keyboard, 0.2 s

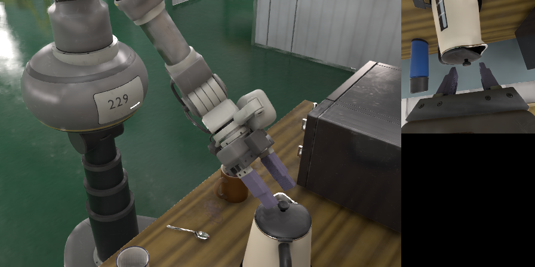R 132 493 539, 59 64 -49, 64 0 77, 51. Camera 723, -1 56 83, 100 2 0

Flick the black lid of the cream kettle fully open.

> d8 f8 s7 x12
